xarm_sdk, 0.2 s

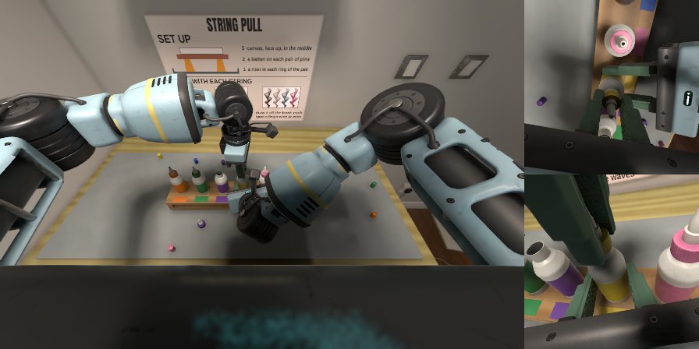R 465 60 951, 85 25 -46, 27 -96 -2, 38. L 467 59 1016, 0 0 -100, -100 8 0, 23. Base. Head 0 50. Camera 126 0 1409, 64 0 -77, 0 -100 0
right.set_servo_cartesian([464.6, 60.5, 951.4, -177.6, -62.3, 13.4])
right.set_gripper_position(292)
left.set_servo_cartesian([466.8, 59.5, 1016.4, -179.7, -0.1, -94.5])
left.set_gripper_position(179)
base.move(0.0, 0.0, 0.0)
head.move(0.0, 50.4)

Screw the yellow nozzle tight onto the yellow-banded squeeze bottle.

right.set_servo_cartesian([465.0, 61.1, 951.3, -177.2, -62.4, 13.1])
right.set_gripper_position(256)
left.set_servo_cartesian([466.8, 59.5, 1012.4, -179.7, -0.1, -96.5])
left.set_gripper_position(142)
base.move(0.1, 0.0, 0.0)
